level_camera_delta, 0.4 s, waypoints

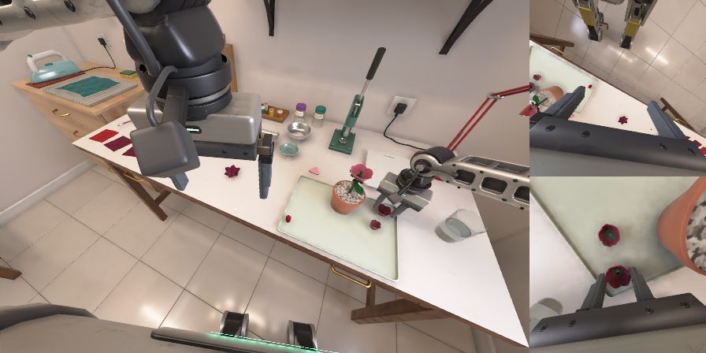R 384 492 292, 0 100 0, -76 0 65, 41. L -61 195 156, 0 100 0, -99 0 12, 110. Base. Camera 1306, 0 75 66, 100 0 0

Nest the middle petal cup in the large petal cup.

R500463500500500500498 B500500500
